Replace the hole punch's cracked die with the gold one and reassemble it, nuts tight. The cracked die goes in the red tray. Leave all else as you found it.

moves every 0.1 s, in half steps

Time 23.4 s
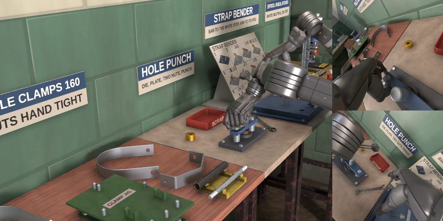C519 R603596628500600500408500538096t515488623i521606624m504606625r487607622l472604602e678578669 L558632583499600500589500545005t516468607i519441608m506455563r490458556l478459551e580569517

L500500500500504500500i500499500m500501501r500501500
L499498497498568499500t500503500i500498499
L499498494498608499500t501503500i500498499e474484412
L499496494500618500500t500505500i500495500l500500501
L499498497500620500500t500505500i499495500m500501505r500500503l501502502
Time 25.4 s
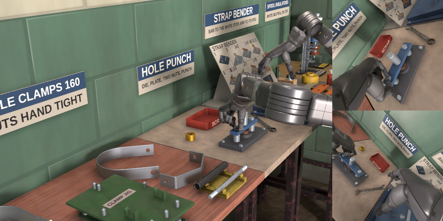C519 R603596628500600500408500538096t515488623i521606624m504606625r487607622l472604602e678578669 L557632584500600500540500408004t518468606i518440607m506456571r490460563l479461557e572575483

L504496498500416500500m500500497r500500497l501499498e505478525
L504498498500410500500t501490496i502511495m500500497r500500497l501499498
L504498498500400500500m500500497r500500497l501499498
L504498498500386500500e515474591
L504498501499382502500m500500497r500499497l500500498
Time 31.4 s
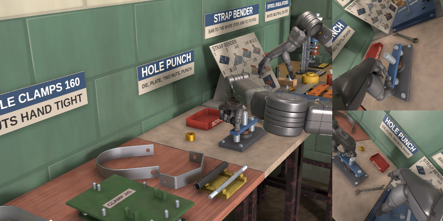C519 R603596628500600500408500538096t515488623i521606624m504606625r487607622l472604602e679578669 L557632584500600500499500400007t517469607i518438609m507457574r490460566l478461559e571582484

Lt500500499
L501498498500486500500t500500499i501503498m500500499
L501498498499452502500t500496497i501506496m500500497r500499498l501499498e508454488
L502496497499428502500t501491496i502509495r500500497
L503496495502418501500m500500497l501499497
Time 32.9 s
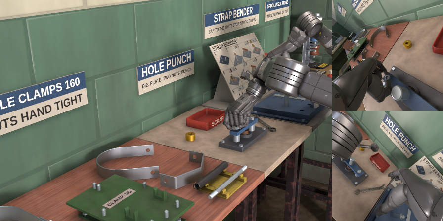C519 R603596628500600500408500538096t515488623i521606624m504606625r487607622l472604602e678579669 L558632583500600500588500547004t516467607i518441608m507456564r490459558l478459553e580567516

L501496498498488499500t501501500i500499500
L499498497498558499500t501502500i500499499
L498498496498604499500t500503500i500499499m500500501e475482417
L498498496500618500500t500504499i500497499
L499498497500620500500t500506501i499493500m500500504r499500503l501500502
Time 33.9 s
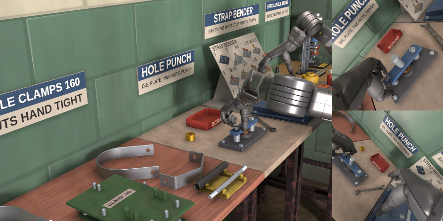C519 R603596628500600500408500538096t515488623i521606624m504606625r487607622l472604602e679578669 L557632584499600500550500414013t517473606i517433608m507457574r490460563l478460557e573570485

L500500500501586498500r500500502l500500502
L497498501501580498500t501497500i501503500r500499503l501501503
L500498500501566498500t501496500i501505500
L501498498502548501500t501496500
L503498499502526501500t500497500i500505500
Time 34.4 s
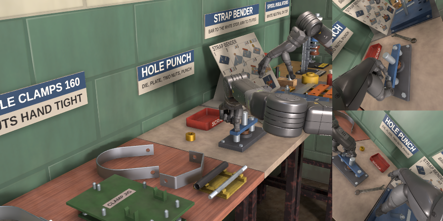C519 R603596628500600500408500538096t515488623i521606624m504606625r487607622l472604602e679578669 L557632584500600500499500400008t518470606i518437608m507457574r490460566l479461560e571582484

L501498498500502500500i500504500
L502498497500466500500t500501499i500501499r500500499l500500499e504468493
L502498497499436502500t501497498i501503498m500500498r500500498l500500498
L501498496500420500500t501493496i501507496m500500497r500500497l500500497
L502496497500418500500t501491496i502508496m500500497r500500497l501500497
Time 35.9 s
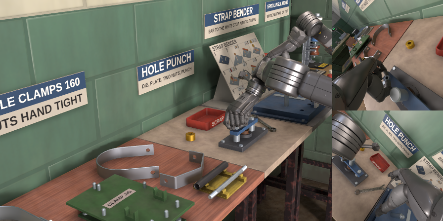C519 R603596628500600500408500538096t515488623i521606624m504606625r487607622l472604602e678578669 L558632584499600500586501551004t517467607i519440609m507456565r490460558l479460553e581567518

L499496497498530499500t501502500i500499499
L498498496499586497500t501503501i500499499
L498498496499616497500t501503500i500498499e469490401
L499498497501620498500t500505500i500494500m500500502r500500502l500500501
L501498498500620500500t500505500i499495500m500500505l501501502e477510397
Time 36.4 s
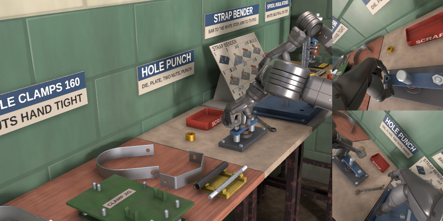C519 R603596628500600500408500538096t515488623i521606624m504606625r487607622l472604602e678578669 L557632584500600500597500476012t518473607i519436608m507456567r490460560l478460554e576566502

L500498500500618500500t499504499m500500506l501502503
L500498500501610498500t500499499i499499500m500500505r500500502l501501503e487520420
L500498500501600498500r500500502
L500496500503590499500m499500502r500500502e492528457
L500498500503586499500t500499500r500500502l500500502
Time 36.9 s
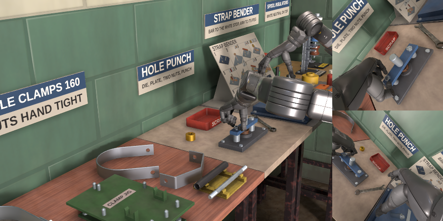C519 R603595628500600500408500538096t515488623i521606624m504606625r487607622l472604602e678578669 L557631584500600500542500409013t518473606i518434608m506457574r490460563l479462557e573572485

L500498500501582498500i500501500r500500503l500499502
L500502500501572498500t500495500i500505500
L500500500503556499500
L501498498502534501500i500505500
L504496498500514500500t500502500i500501500
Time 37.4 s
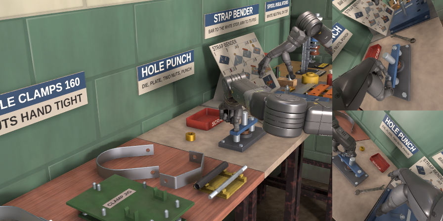C519 R603596628500600500408500538096t515488623i521606624m504606625r487607622l472604602e678578669 L557632584500600501496501400007t518469606i518438608m506457574r490460566l479461559e571583484

Lt500499499i500502499m500500499r500500499
Lt500495498i501505497m501500497r500500497l500500497
Lt501491497i502508496l501500497
Lt501492497i501508497m500500497r500500497
L501498498500480500500t501491496i501509496m500500497r500500497l501499498
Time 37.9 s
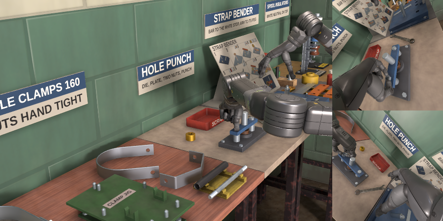C519 R603596628500600500408500538096t515488623i521606624m504606625r487607622l472604602e678578669 L557631584501600500496500400004t518468606i518440607m506457570r490460562l479461556e571583484

L501500496499448502500m500500497l500500498e508452491
L501500496499426502500t501489495i502510495m500500497r500500497l500500498
L502500497500420500500m500500497r500500497l500500498
L502500497500418500500t500490495m500500497l500499498e509464515
L502500497500416500500m500500497r500499498l500499498
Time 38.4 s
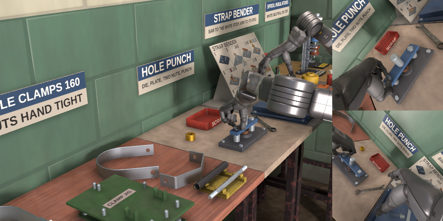C519 R603596628500600500408500538096t515488623i521606624m504606625r487607622l472604602e678578669 L557631584500600500556500417004t518467606i518440607m507457565r491460558l479460553e573571484

L504500498500404500500
L504500498500394500500
L504500498500384500500m500499499r499499499l500499499
L504500498500380500500e524486606
L503500499498380499500
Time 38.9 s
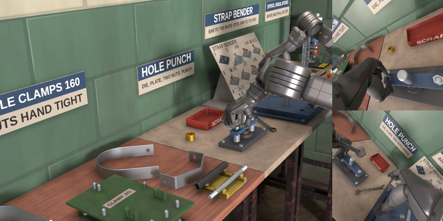C519 R603596628500600500408500538096t515488623i521606624m504606625r487607622l472604602e678578669 L557631583500600501600500497004t518467606i518440608m507456563r490459557l478459552e577565502

L503500499498380499500t501491496i502510495m500499499r500499499e531506611
L504500501498400499500t500496498i501504498
L503498499498432499500t501500500i500500499m500501500r500501500
L502498497498496499500t501501500i500499500m500501501r500501501
L501498496500562500500t501503500i500498500e484488451
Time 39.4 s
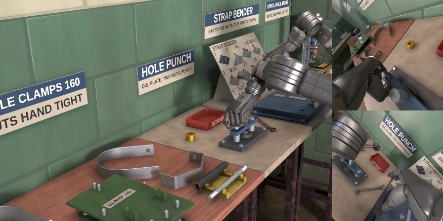C519 R603596628500600500408500538096t515488623i521606624m504606625r487607622l472604602e678578669 L558632584499600500590501544005t518468606i518439608m507456563r490459557l478458551e581567519

L499498494501606498500t500504501i500498500
L499498497499618497500t499505500i499496500e472496400
L498498499498622499500
L500498500500620500500t499501499i499497500m500501504r500500502l501502502e478520402
L500498500503612499500m500500506r500499504l501502503e483524413
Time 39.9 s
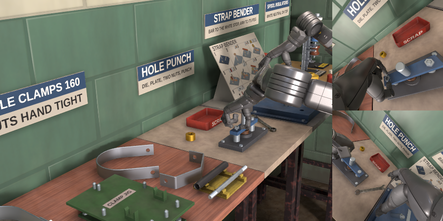C519 R603596628500600500408500538096t515488623i521606624m504606625r487607622l472604602e678578669 L557632584500600499585500447012t517473606i517435608m506457566r490459558l479460552e575567495

L500498500503600499500t500499500i500499500m500500506r500501506l500502505e491516432
L500498500501590498500m500500506r500501503l500501504
L500496500501586498500m500500505r500500502
L500500500501584498500r500500502l500500502
L498498499503580499500t500497500i500503500r500500504l500500503
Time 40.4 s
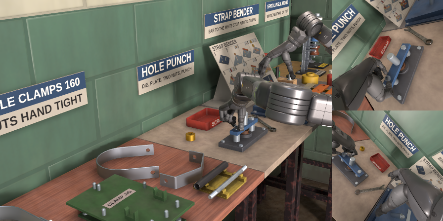C519 R603596628500600500408500538096t515488623i521606624m504606625r487607622l472604602e679578669 L557632584500600500524500403012t517472606i517434608m506457574r490460564l478461558e572575483

L500498500502566501500t500495500i500505500
L501498498502548501500
L503498499500526500500t501498500i501505500
L503498499500502500500t500500499i500501499
L501498498500466500500t501497498i501503498m500500498r500500497l501499498e505466492
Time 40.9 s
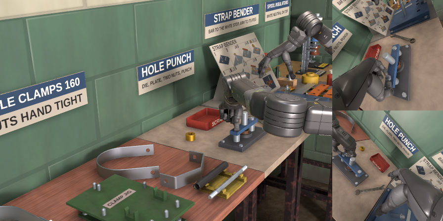C519 R603596628500600500408500538096t515488623i521606624m504606625r487607622l472604602e679578669 L557632584500600500499500400007t517470606i518439608m507457574r490460566l478461560e571582484

L502498497500436500500t501494497i501505497m500500497
L502496497500420500500t501493497m500500497r500500497l501499497
L502496497500418500500i501505497m500500497r500500497
L502498497499416502500t501493497i501506497m500500497r500500497l500500498e506478520
L502498497499410502500i501507496m500500497r500500497l500500498e496514536
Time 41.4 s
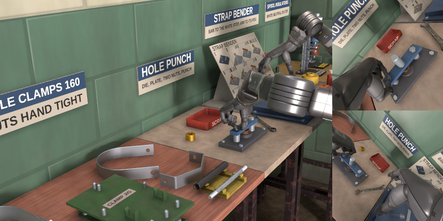C519 R603595628500600500408500538096t515488623i521606624m504606625r487607622l472604602e678578669 L557632584500600500562499422004t517467605i518440607m507456569r490460561l479460556e573570485

L501498498500398500500t501492496i501509496m500500497r500500497l500500498
L503498499500386500500t501491496i501510496m500500497l500499498
L503494499499380502500i502510496m500500497r500499497l500499498
L504494498499378502500m500500497l500499498
L503494499499376502500t504491496m500499498l500499498e532492616
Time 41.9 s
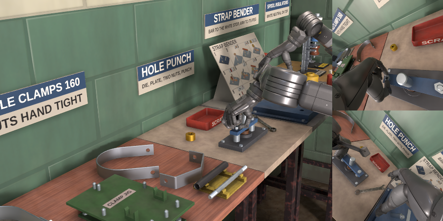C519 R603596628500600500408500538096t515488623i521606624m504606625r487607622l472604602e678578669 L557632583500600501600500510003t513466606i519441607m507456564r490459557l478459553e575570504

L503494499497390501500t504494497i501506497l500500499
L505494503499418502500t502499500i499500500m500500501r500500501l500500501e529500576
L501494506500468500500t502501500i499498500
L499494504498538499500t503503500i499497500
L496498499498592499500t503503500i500498500
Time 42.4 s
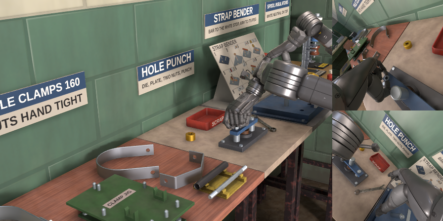C519 R603596629500600500408500538096t515488623i521606624m504606625r487607622l472604602e678578669 L558631584500600500594500534006t514468606i518438608m507456565r490459558l478459553e579569516

L496498495498616499500t501504501i500498500e472490400
L499498494500618500500t501505500i500495500m500501503r500500502l501501502
L499498497500620500500t501505500m500500506r500501504l501502503e477514392
L500496500501618498500t502502499m500500506r500501504l500500503
L500496500501608498500t502499500m500500506r500500504l500500503e490520424
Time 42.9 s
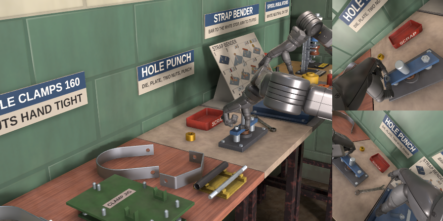C519 R603595628500600500408500538096t515488623i521606624m504606625r487607622l472604602e678578669 L557631584500600499579500438014t516474606i518433608m507457571r491460562l479460556e573571492

L500500500501598498500r499499503l500500502
L500498500503592499500r500500502e493528462
L500500500503586499500m500500501r500500502l500501501
L498496499503582499500t501499500i500502500l500501502
L500498500500570500500t501496500i500505500
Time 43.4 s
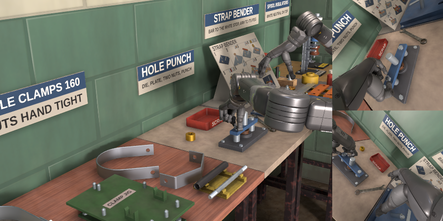C519 R603596628500600500408500538096t515488623i521606624m504606625r487607622l472604602e678578669 L557631584500600500514500401012t517472606i518434608m507457574r490460566l478461559e571579483

L501498498500554500500t500496500
L503498499500532500500t500496500i500505500
L501498498502510501500t500501500i500501500
L501498498502476501500t500499499i500502499r500500499l501500499
L501498496500444500500t500495497i501505497m500500497r500500497l501500497e507456490
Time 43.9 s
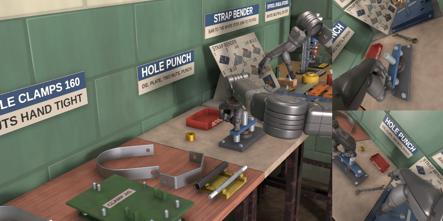C519 R603596628500600500408500538096t515488623i521606624m504606625r487607622l472604602e678578669 L557631584500600500501500400007t518470607i518439608m507457574r490460566l479461560e571583484

L501496496500424500500t501491495i502509495
L502496497500416500500m500500497r500500497l501500497
L504496498500414500500t502490496i502510496m500500497r500500497l501500497e506468523
L504496498500412500500m500500497
L506496499500402500500m500500497r500500497l500500498
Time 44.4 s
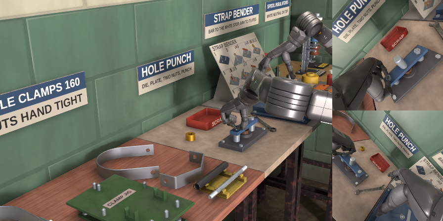C519 R603596628500600500408500538096t515488623i521606624m504606625r487607622l472604602e678578669 L557631583500600500566500425004t515468606i519440607m507457569r491460561l480461555e573572486

L507496500500390500500i501510495m500500497r499500497l500500498
L508496503499384502500
L508496503497380501500t505490495m500500497r500499498l500499498e524484613
L506496502497378501500e530492615
L505496503500386500500
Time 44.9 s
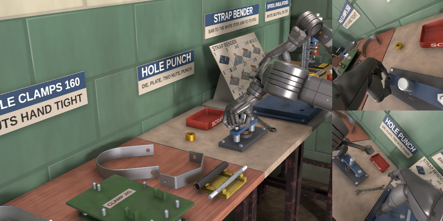C519 R603595628500600500408500538096t515488623i521606624m504606625r487607622l472604602e678578669 L557631582500600500599500514003t513467607i518442607m507457565r490459558l479460552e577568508

L506496506500426500500t508490494m500499498r499499499l500499499
L503496507500468500500i501506497
Lt510492495i501505498m500499499r499499499l500499499
L502496508500498500500i501504498m500499500r500499499
Lt510493495i500503498m500499500
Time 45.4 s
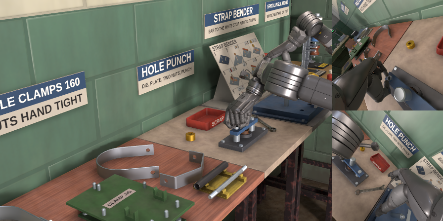C519 R603595628500600500408500538096t515488623i521606624m504606625r487607622l472604602e678578669 L558631582499600500589501545002t511466607i519443607m507456563r490458556l478459551e579569516

Lt510495496i500502499r500499499
L500498507501492498500t505498498i500502499
L500500507501478498500t500501500i500501500m500501500r500501500
L500500507499498497500i501500500
L498502506499552497500t501503500i500499500e490488467
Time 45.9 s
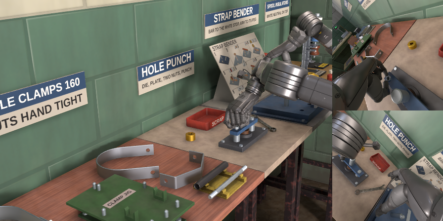C519 R603596628500600500408500538096t515488623i521606624m504606625r487607622l472604602e678578669 L558631583500600500588500547003t509467606i519441607m507456563r490459556l478459551e580570518

L498502503498600499500t502503500i500499499
L499500497500618500500t502504501i500498500
L501500496501620498500t504506501i499494500m500501504r500500503l501502502e474504393
L499500497501620498500t506506500i499493501m500501507r500501504l500502505
L500498500500614500500t505502499i499496500m500500509r500501507l500501504
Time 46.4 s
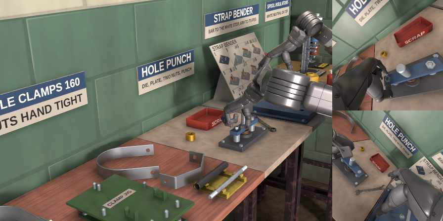C519 R603595628500600500408500538096t515488623i521606624m504606625r487607622l472604602e678578669 L557631584500600500587500450014t515474607i518434607m507457568r490459559l478461554e574569495

L500500500500602500500l500501503e489526433
L500498500501596498500m499500504r500500504
L500498500503588499500t501499500r500500502l500500502e492532464
L500498500503584499500m500500502r500500502l501500502
L500498500501580498500t501498500i500502501r500500502l501500503
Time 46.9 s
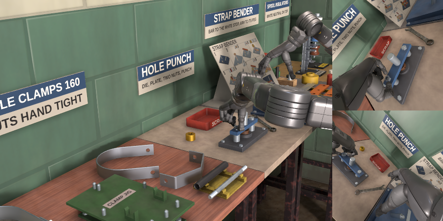C519 R603595628500600500408500538096t515488623i521606624m504606625r487607622l472604602e678578669 L557631584500600500525500403013t517473606i517434607m506457574r490460565l479461557e572577483

L501498498501568498500t500495500i500504501
L501498498502550501500t500495500i500504500l500500502
L501498498502528501500t500496500i500505500
L501498498500504500500t501500500i500503500
L501498498500468500500t500500499i500502499m500500499r500500499l500500499e504472493
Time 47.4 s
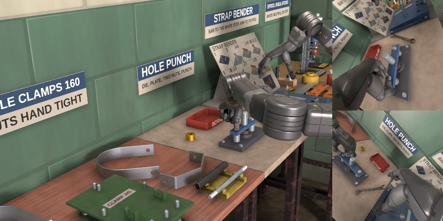C519 R603596628500600500408500538096t515488623i521606624m504606625r487607622l472604602e678578669 L557631584500600500499500400006t518469607i518439608m507457574r490460566l479461560e570584484

L502498497499438502500t500496498i501505497m500500497r500500497l500500498
L502496497500422500500t501491496i502508495l501500497
L502496497500416500500m500500497r500500497
L502496497500414500500t502489495i502511495m500500497r500500497l501499497e506470523
L504496498500408500500m500500497r500500497
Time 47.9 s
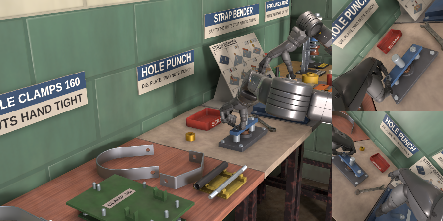C519 R603596628500600500408500538096t515488623i521606624m504606625r487607622l472604602e678578669 L557631584500600500562500422005t515468607i519440607m507456570r490460562l479461556e573572485

L506496499500400500500m500500497r500500497l500500498
L507496500499388502500t505489494m500500497r500500497l500500498
L508496503499384502500e520474601
L506496502499380502500m500500497r500499497l500499498e526482610
L506496502499378502500
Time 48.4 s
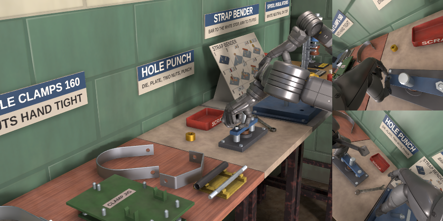C519 R603595628500600500408500538096t515488623i521606624m504606625r487607622l472604602e678578669 L557631583500600501600500497004t513467607i519441608m507456566r490460558l479460553e576567504

L505496503498392499500
L505496508498434499500t508490494i501508495m500499498r499499499l500499499
Lt509491495i501506497
L503496507500496500500t510492495r499499499l500499499
Li501505498m500499499r500498499
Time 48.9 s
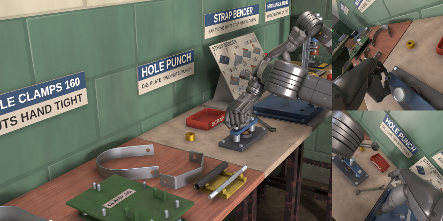C519 R603595628500600500408500538096t515488623i521606624m504606625r487607622l472604602e678578669 L558631582500600500589500545002t511466606i519443607m507455563r490458556l478458551e580569516

Lt507494496i500504498r500499499
L502498508500488500500t504497498i500502499
L502498508500476500500t500501500i501500500m500501501r500501501e511502524
L500500507501508498500t500502500i500499500
L498500506501564498500t501503501i500499500
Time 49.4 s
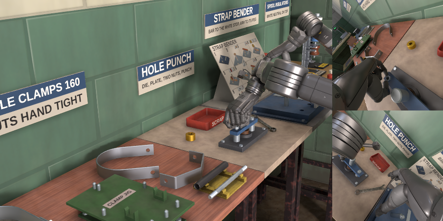C519 R603596628500600500408500538096t515488623i521606624m504606625r487607622l472604602e678578669 L558631584500600500590500544004t509467606i519440607m507456563r490458557l478458551e580569518

L497500501498606499500t502503500i500499499e475486414
L499500497500620500500t501505501i500497499
L501500496500622500500t504506500i499493500m500501505r500502503l500500503e476506398
L499500497501620498500t506505500i499494501m500501507r500501506l500501503
L498498499500612500500t506501500m500501507l501502506e485524414
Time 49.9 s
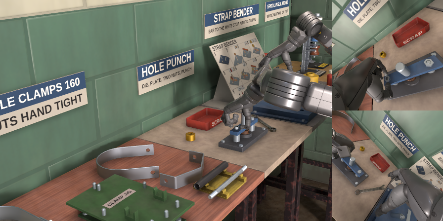C519 R603596628500600500408500538096t515488623i521606624m504606625r487607622l472604602e678578669 L557631584500600500585500447014t515474607i518434607m507457569r490460561l478459554e574569494

L498498499500600500500m500500506r500500503e491520432
L500498500503594499500r500500502l500500503
L500498500503588499500r500500502l500500502
L500500500501586498500r500500502
L500498500501578498500t501496499i500504500m500500501r500500503l501501502
